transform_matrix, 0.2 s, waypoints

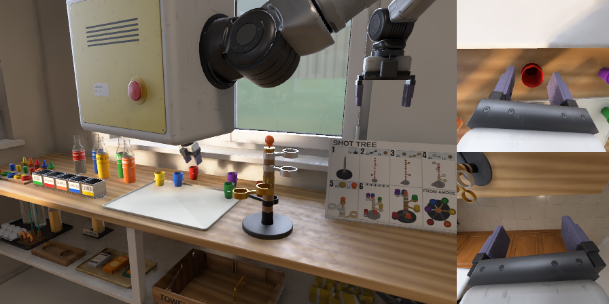R 398 -364 1238, 0 0 -100, 34 -94 0, 94. L 653 504 896, 37 1 -93, 2 -100 0, 60. Base. Camera -432 -508 1294, 78 58 -23, 59 -81 0
right matrix: 0.940 0.341 0.000 0.398 0.341 -0.940 -0.002 -0.364 -0.001 0.002 -1.000 1.238; gripper: 0.094
left matrix: 0.928 0.017 0.372 0.653 0.016 -1.000 0.007 0.504 0.372 0.000 -0.928 0.896; gripper: 0.060
base: 0.000 0.000 0.000

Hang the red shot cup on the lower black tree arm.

right matrix: 0.942 0.335 0.001 0.398 0.335 -0.942 0.000 -0.365 0.001 0.001 -1.000 1.238
left matrix: 0.928 0.016 0.372 0.655 0.014 -1.000 0.006 0.501 0.372 0.000 -0.928 0.887
